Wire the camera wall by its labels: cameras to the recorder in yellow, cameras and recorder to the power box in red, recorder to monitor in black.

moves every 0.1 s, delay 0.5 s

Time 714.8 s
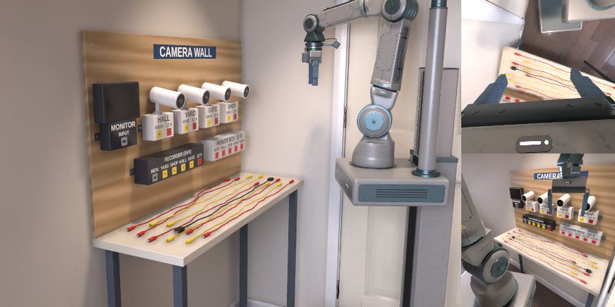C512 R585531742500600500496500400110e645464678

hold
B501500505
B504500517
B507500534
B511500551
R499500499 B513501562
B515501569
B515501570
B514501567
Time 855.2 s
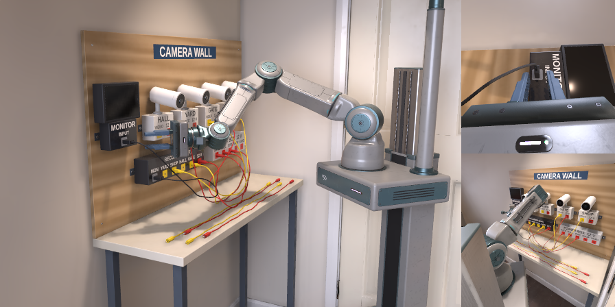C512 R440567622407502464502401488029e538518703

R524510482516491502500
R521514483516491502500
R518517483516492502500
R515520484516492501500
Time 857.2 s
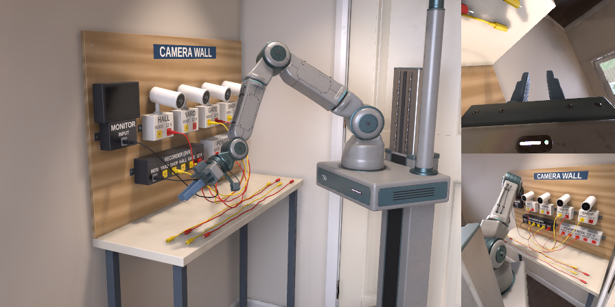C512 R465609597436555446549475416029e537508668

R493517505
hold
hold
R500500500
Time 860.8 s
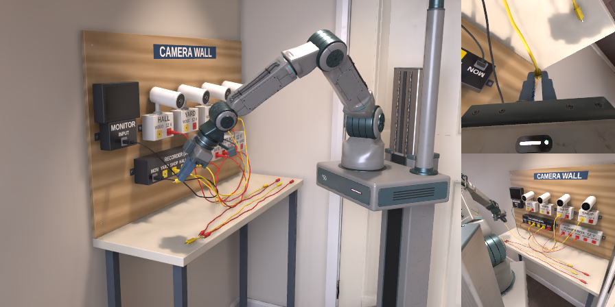C512 R465590612446582519519534408011e576500609

R493478540513512506500
R484483542514511506500
R475489543514510507500
R469495540513509507500
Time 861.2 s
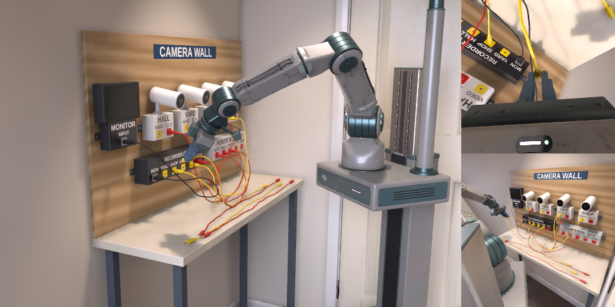C512 R470577624450575543499550413011e583503602

R470498534510507505500
R475500527507504503500
R486500516504501502500
R495500505
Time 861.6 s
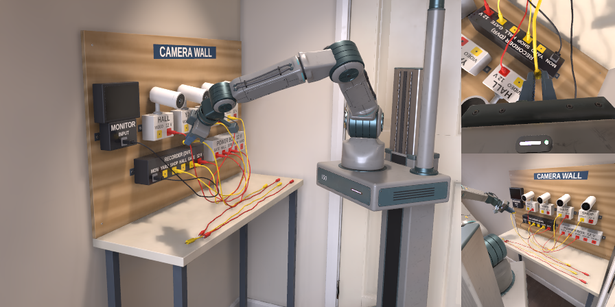C512 R466568642453560565479564426011e577513598

hold
hold
hold
R495499503
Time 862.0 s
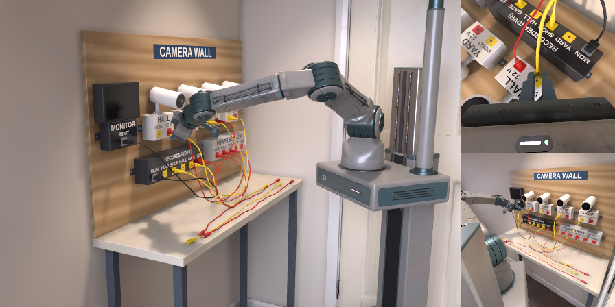C512 R454568655456547577469572438011e566523600

R490499506500499500500
R488500507
R489499506500498501500
R491499504
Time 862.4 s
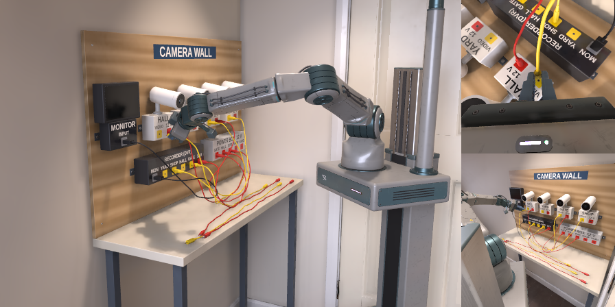C512 R454568655456546577469572438011e566524599

R493500505
R492500505
R491500504
R489500505
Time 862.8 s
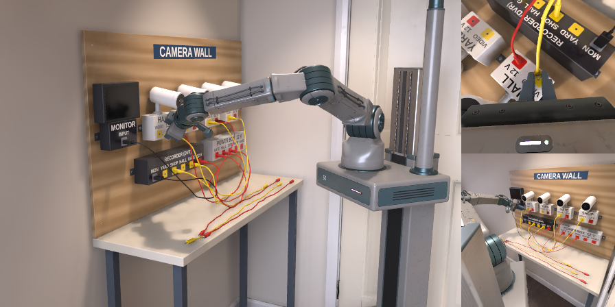C512 R449567658454546576469572438011e562524602

R488500506
R490500504
R491500504
R491500504
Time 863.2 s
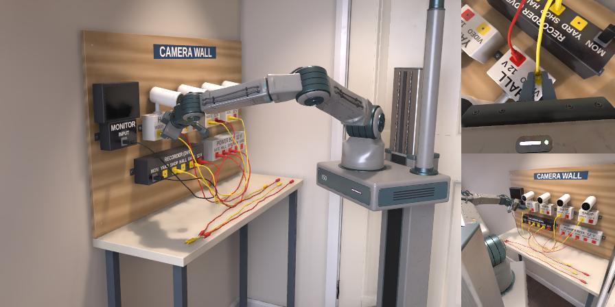C512 R447567659454546576469572438011e560525604

R491500505500498501500
hold
R489500505
R488500506
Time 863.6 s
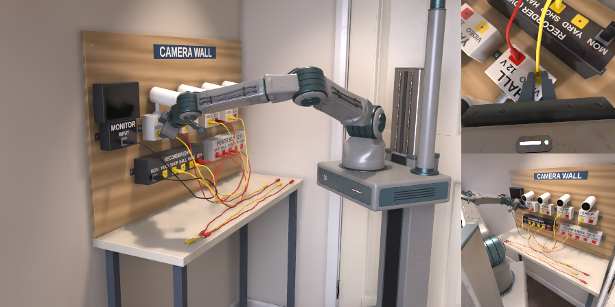C512 R446567660455547576469572438011e558525605

hold
hold
R489500505
hold
R490500505
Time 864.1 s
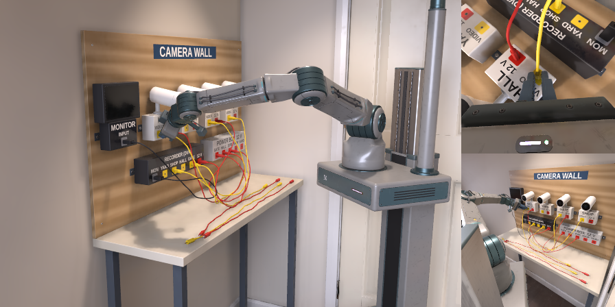C512 R445567660456548576469572437011e557525606

R495500502
R499500500501498502510
R500500499501498501506
R501500500
R501499498
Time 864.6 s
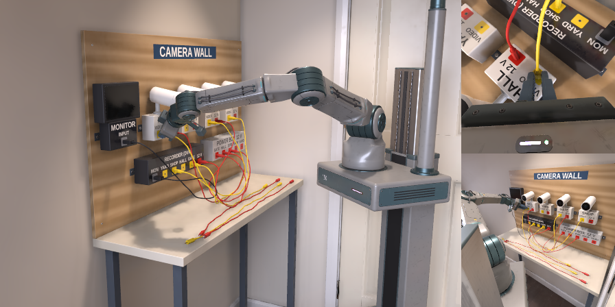C512 R445567660456548576469572438011e557525606

R502500497
R510501494500501500500
R518501492500502500500
R514500494
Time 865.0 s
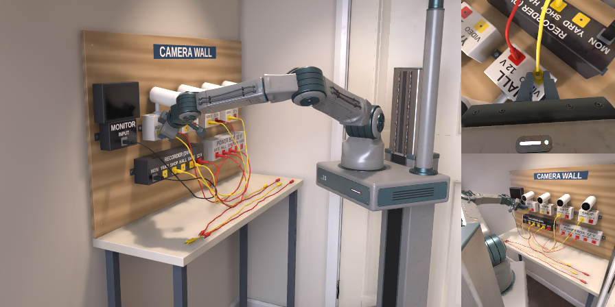C512 R445567660455546576469572438017e558525605

R505500499
R499500503500501500500
hold
hold
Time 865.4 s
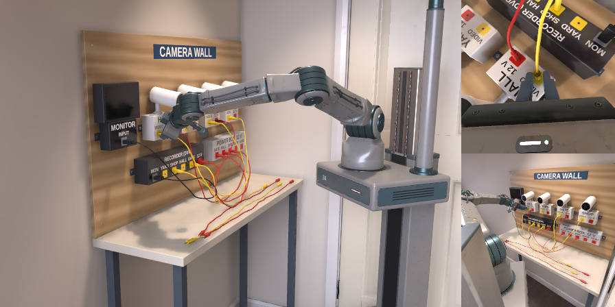C512 R449567658455546576469572438017e562524602

R500500500502494505500
R498500501505488510500
R499499500506486512500
R499499499506487511500
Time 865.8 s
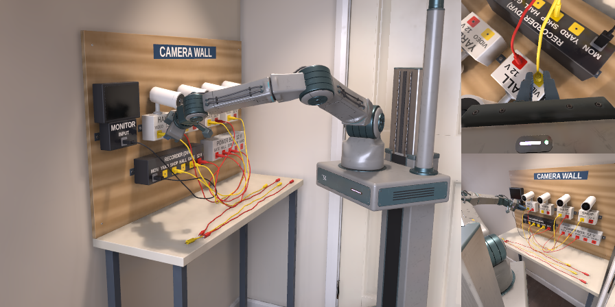C512 R450567657456546577468572438017e563524602

R499499500504492507500
hold
R500499500
hold
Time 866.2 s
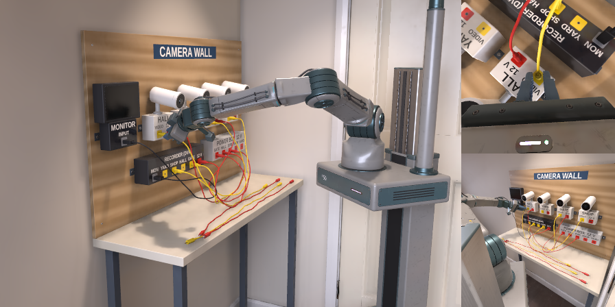C512 R450567658441536572468572438017e569528596

R500500500500500500483
hold
hold
hold
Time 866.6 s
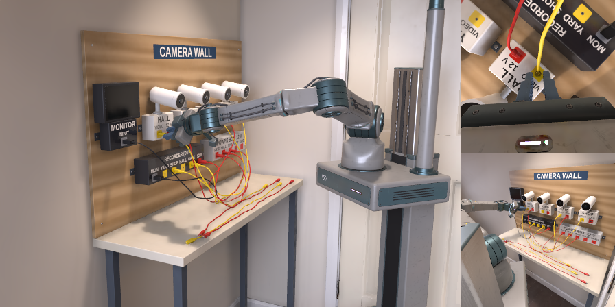C512 R449567658434530569468572438017e572532592

hold
R499500501
R497500502
R495500503
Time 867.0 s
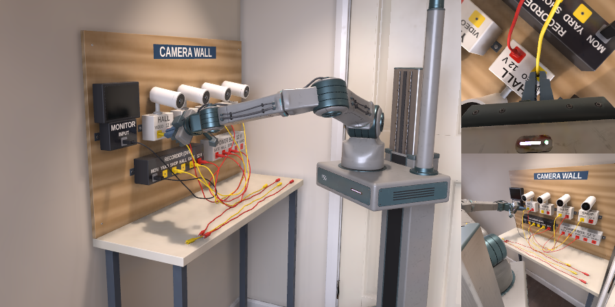C512 R449567657434530569468572438005e572532592

R492500504
R490499504
R488499505
R488500506
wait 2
R488500507
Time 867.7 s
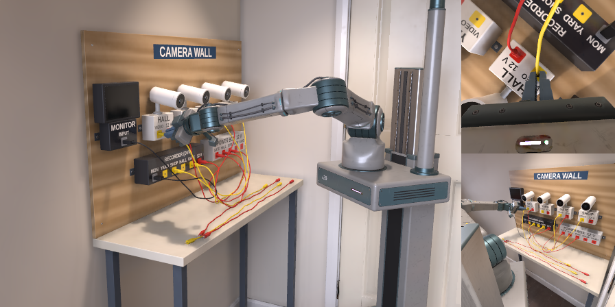C512 R449567657435530570468572439005e571532593

R487501508
hold
hold
hold
R487501508
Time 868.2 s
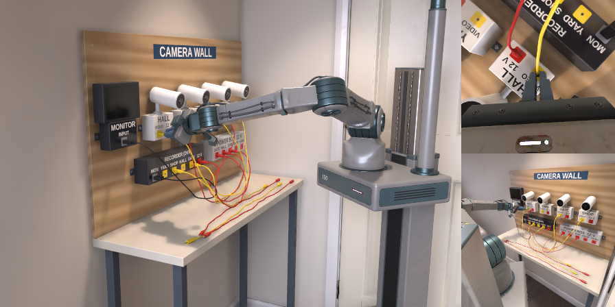C512 R449567657435531570468572439005e570531593

hold
hold
hold
R487502509
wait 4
R487503509
hold
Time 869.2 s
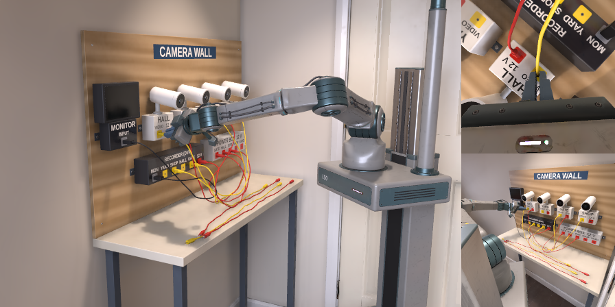C512 R449567657435530570468572439005e570532593

hold
R494501504
R499500500
R500500500
R500500500
hold
R500500500
hold
